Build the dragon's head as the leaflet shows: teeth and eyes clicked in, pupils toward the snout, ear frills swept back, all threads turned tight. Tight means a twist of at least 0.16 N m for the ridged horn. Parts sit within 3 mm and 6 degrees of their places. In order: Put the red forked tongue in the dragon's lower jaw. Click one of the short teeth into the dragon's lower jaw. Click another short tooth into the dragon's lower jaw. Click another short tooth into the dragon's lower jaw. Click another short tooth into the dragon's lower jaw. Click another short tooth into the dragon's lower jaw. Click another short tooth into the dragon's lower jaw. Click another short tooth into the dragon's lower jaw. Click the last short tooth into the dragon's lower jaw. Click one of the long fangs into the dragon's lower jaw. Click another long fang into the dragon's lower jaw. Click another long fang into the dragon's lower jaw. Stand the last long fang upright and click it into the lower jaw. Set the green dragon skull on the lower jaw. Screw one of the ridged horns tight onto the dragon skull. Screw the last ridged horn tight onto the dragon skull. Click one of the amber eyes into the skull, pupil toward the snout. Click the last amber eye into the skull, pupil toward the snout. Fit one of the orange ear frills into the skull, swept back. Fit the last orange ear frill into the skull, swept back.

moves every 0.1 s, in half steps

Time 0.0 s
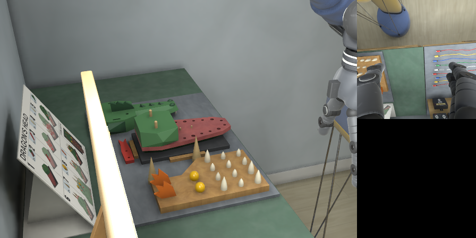C529 R577617430500600500513500401152t500408677i515590678m485590678e549519536

R503498501
R498498501 B499500500
R494498501 B497500500
R488498500 B494500500
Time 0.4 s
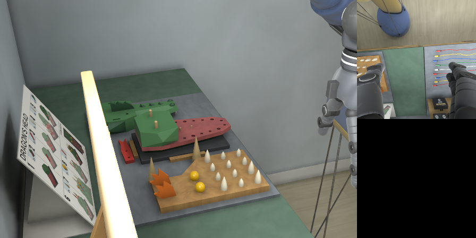C529 R576617430500600500513500401152t500408677i515590678m485590678e550519536

R486498499 B491500500
R481496500 B488500500
R477496497 B486500500
R475498497 B486500500
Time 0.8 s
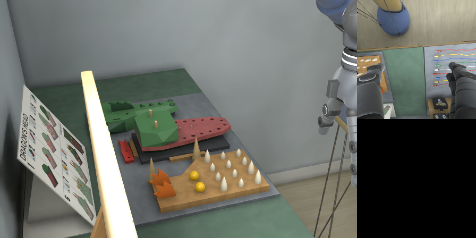C529 R577617430500600500513500401152t500408677i515590678m485590678e554519537

R475498497 B486500500
R474498499 B487500500
R478498499 B488500500
R486498499 B490500500
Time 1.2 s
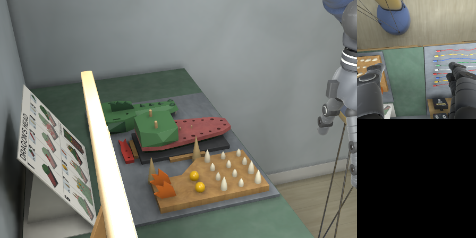C529 R576617430500600500513500401152t500408677i515590678m485590678e559520538

R493498500 B494500500
R497498499 B497500500
hold
hold
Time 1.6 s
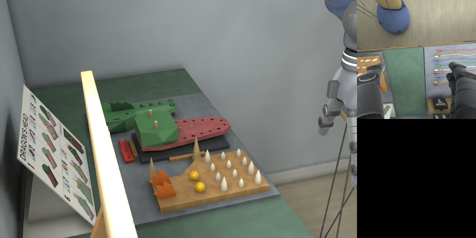C529 R577617430500600500513500401152t500408677i515590678m485590678e560520539

hold
R491502512500498500500t500502500i500498500m500498500e501488513
R476506526500494500500t500511500i500489500m500489500e506470529
R454512544500490500500t500512500i500488500m500488500e508456549
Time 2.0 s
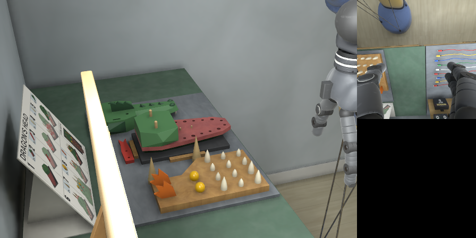C529 R573619433500600500516500401146t500415677i515583679m485583679e561517541

R437514559500486500500t500510499i500489499m500489499e492468561
R424518569500482500500t500508499i500490499m500490499e470490567
R419522572500478500500t500507500i500489500m500489500e462500569
R419522572500476500500t500506500i500488500m500488500e466502567
